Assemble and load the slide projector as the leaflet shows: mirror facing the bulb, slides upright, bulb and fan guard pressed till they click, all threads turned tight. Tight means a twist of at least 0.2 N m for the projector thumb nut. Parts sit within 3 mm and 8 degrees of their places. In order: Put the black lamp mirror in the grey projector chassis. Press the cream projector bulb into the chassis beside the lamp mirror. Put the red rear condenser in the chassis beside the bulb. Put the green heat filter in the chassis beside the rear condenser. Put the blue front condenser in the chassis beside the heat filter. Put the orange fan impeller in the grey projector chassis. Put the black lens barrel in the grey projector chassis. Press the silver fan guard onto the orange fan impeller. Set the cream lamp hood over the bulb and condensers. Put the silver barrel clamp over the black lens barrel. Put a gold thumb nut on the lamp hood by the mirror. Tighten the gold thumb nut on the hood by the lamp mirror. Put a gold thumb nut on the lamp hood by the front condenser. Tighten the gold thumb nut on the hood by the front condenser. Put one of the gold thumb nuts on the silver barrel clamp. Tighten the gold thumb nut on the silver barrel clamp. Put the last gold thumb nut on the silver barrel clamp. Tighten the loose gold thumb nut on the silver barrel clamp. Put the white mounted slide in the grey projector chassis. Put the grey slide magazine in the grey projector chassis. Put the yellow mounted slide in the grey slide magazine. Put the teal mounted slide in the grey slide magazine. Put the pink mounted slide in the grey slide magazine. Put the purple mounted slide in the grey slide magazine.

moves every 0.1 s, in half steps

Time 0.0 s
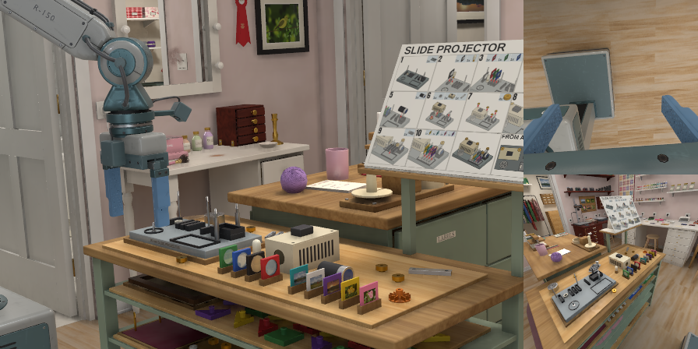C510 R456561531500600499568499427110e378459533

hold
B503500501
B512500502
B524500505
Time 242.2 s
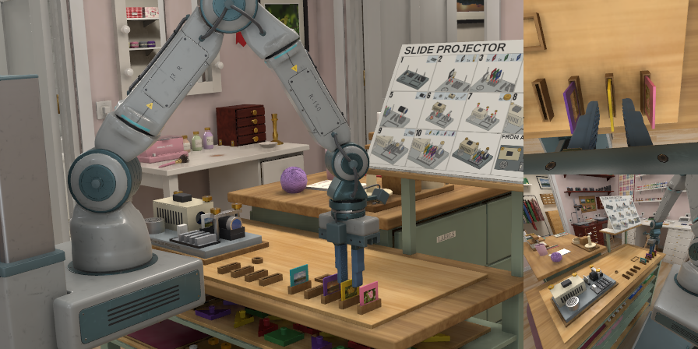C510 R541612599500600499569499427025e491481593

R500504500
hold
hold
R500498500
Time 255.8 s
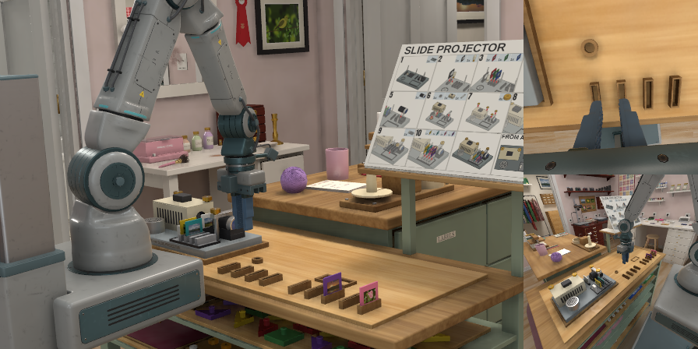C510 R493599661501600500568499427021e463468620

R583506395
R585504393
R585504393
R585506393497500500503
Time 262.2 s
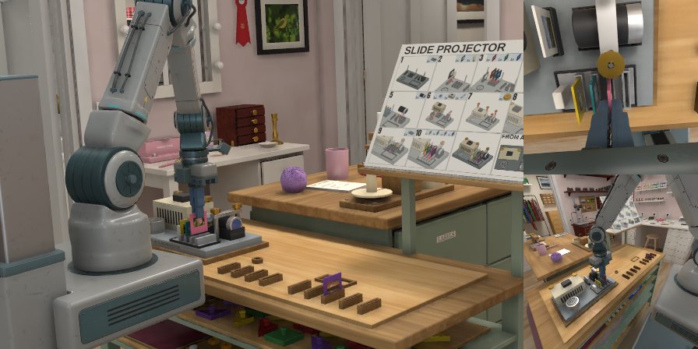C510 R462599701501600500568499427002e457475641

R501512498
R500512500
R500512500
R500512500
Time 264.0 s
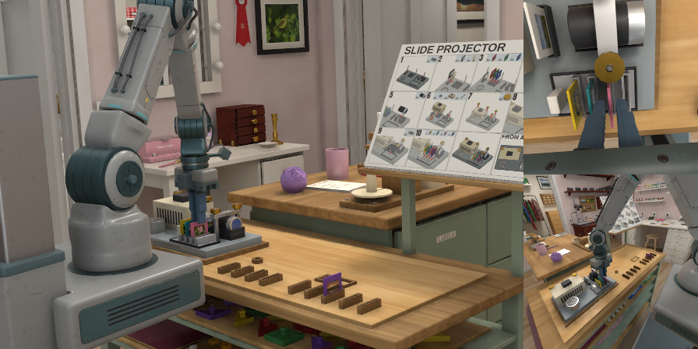C510 R463601700501600500568499427012e458476642

R538470451
R559484424500500500503e516476440
R573498404500500500504e523478438
R581506395e523482438
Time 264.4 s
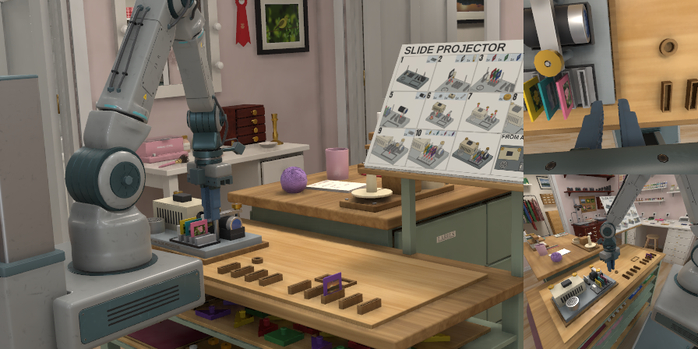C510 R474597686501600500568500427016e460471631

R582506394
R583506392
R583506392498500499505
R582506391
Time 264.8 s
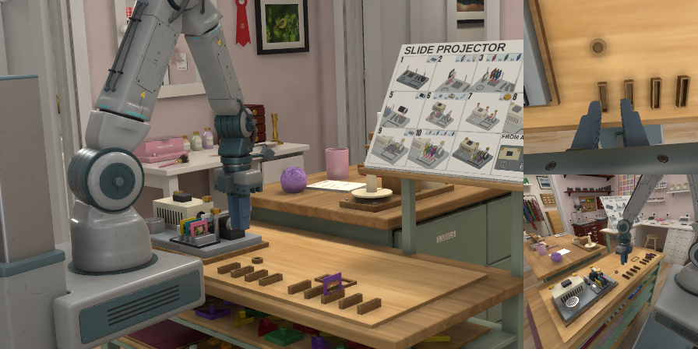C510 R491599664501600500568500427021e464469619

R582506394
R583506392
R583508392500500500503
R583508392
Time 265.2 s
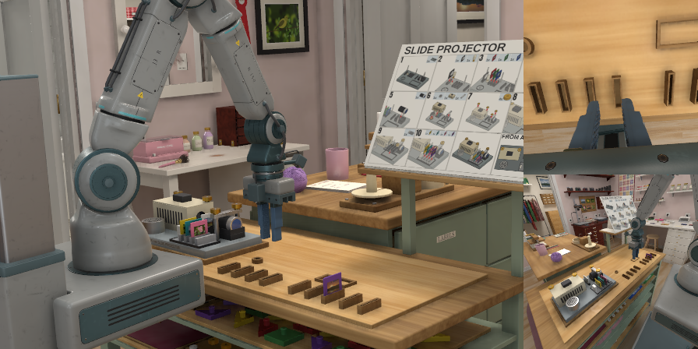C510 R507600641501600500568499427024e470469608

R583506392
R583506395
R581508398e539518444
R574512403
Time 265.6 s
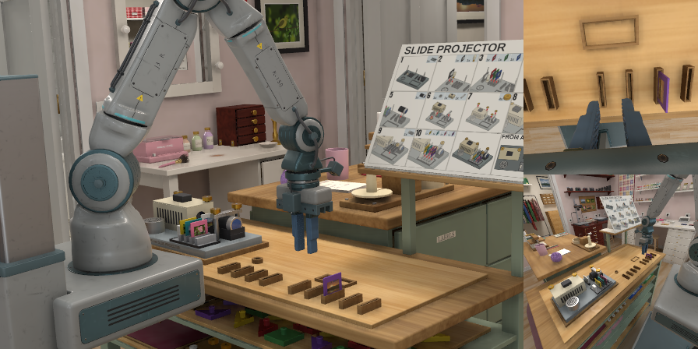C510 R524602620500600500569500427024e477471597

R563514419
R541514448
R521512476
R506508490
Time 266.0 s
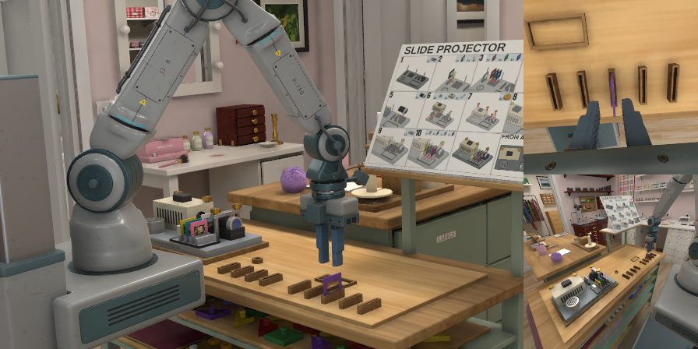C510 R533604607500600500569499427024e483475591

hold
R500500500
hold
hold
R499514502500502500500
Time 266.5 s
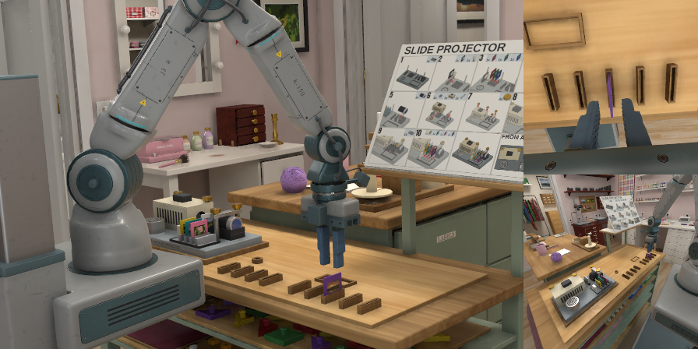C510 R534605607501600499568499427024e483475591

R499528502
R499536502
R500534500
R500524500
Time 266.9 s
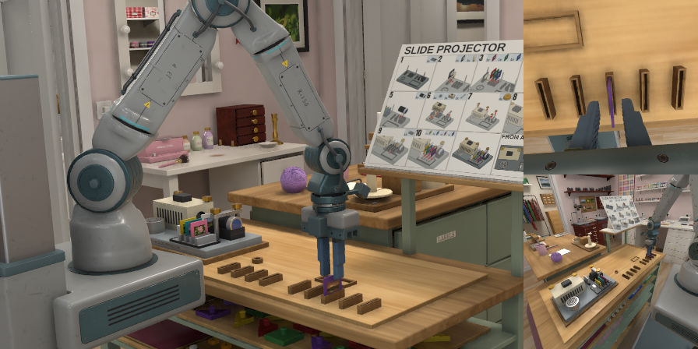C510 R533611607501600499568499427024e488478592

R500512500500500500476
hold
R500500500
hold
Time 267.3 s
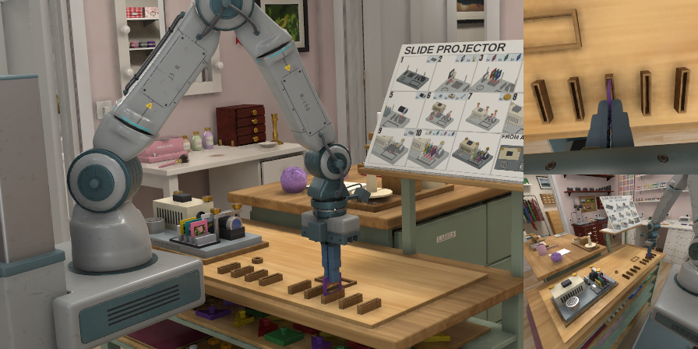C510 R533613607501600499568499427002e489479592

R500498500
R500488500
R499474502
R492460509
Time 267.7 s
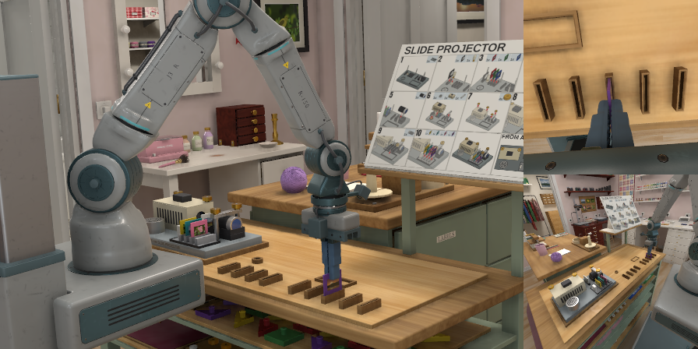C510 R534610607501600499568499427002e487478592

R481452523
R461458553
R441472576499500502500
R427484596
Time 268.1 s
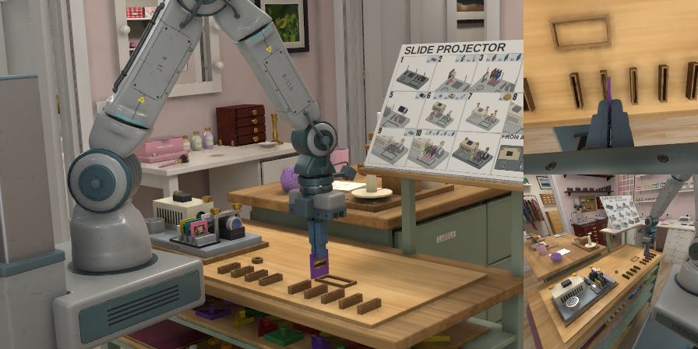C510 R526602617501600499568499426002e478472597

R421488603
R418490606
R417492608
R417492608
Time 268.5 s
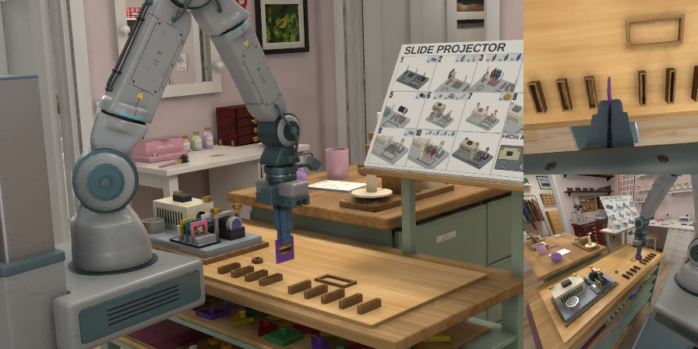C510 R510600639501600499568499426002e470469608

R417492608
R418492606e477498543
R420492608
R420492608
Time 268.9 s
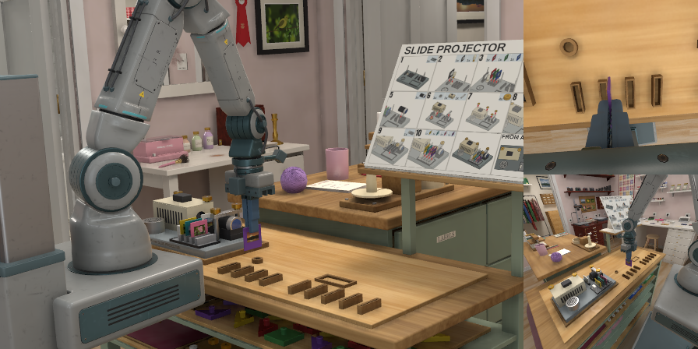C510 R493598661501600499568499426002e465468618

R418490609
R417490608
R419492605
R426496597
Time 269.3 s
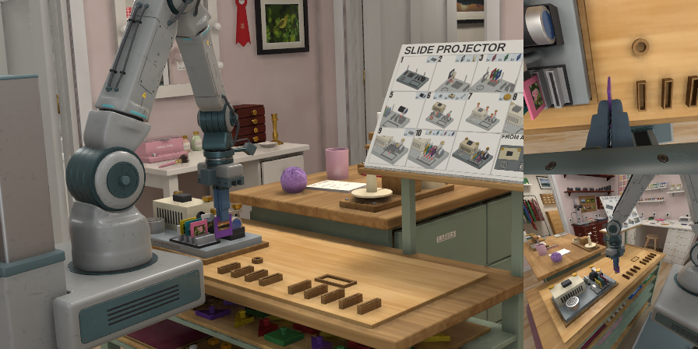C510 R476597683501600499568499426002e460470629

R435502586
R455506559
R476510532
R493506512
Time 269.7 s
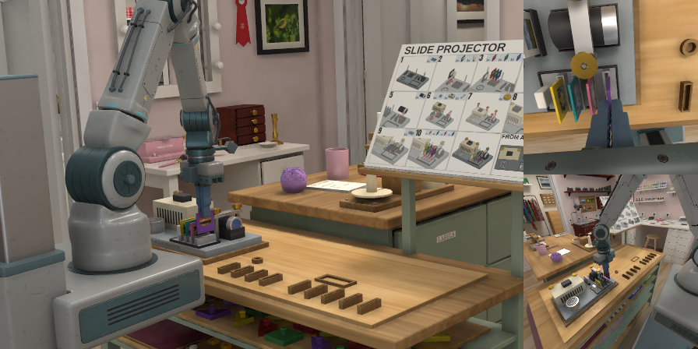C510 R466598696501600499568499426002e458473638

hold
R500500500
hold
hold
R500504500
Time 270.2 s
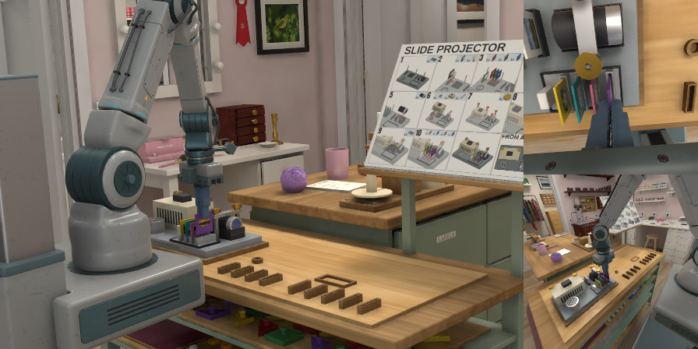C510 R466598697501600500568499426002e458474638

R501508498501500498500
R501512498
R500512500
R498512499
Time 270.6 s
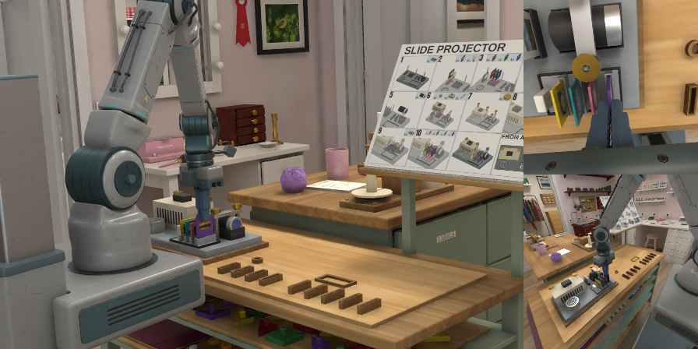C510 R466600697501600500568499426002e458474639

R498512499
R498512499
R500512500
R500512500
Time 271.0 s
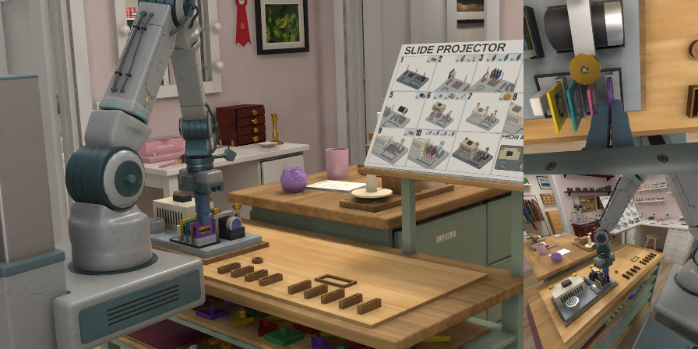C510 R466603696502600500568499427002e459475641

R500512500
R500508500
hold
hold
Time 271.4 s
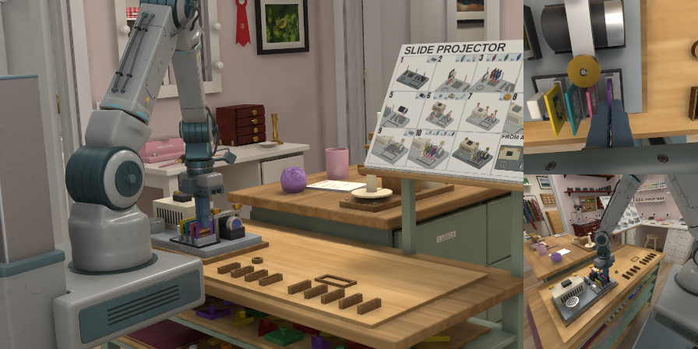C510 R466604697501600500568499427002e459476642

R501500498500500500510
R503498500e507500495
R502486501
R500470500500500500503
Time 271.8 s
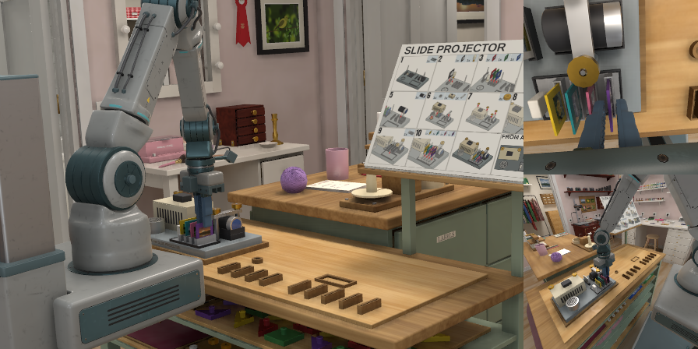C510 R466602697501600500568499426015e460476641

R503450497
R513436490500500500515
R536428478
R559428464500500500521
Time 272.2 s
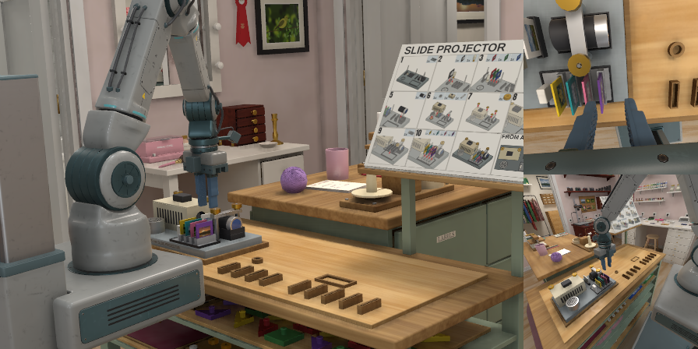C510 R471589693502600500568499426044e457471632

R581430451
R593432442500500500520
R597434441
R593438442500500500509
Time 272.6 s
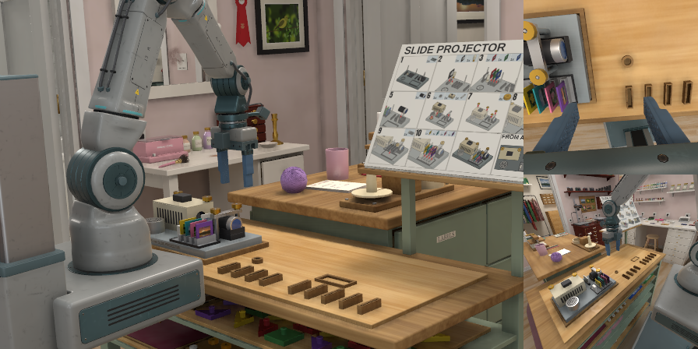C510 R489575682501600501568500426080e456466619

R574450455
R554466467
R527482484
hold
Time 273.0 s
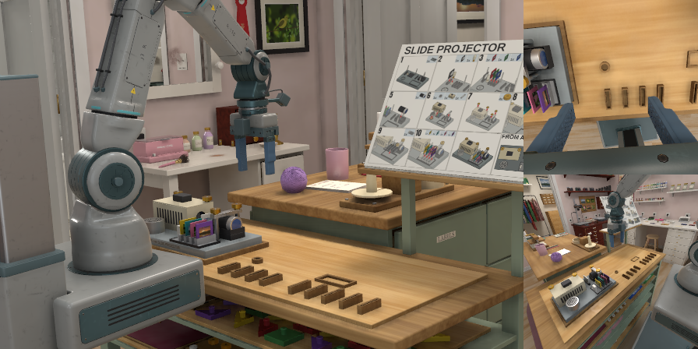C510 R499569676501600501568500426080e455464614

R500500500
hold
hold
R500500500
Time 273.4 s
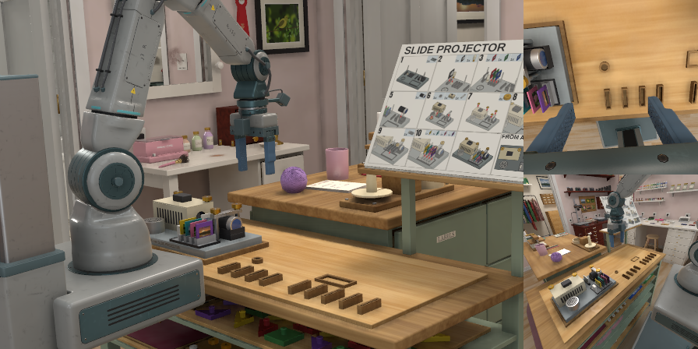C510 R499569676501600500568499426080e455464614

hold
hold
hold
hold
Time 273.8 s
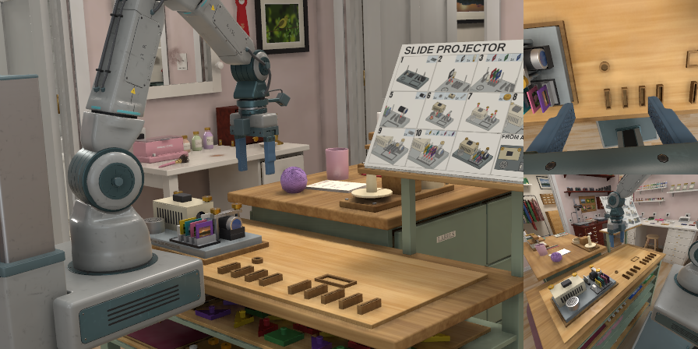C510 R499569676501600500568499426080e455464614

hold
hold
hold
hold
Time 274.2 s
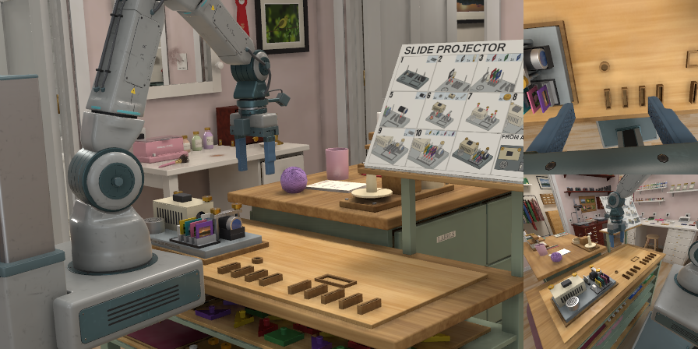C510 R499569676501600500568499426080e455464614

done
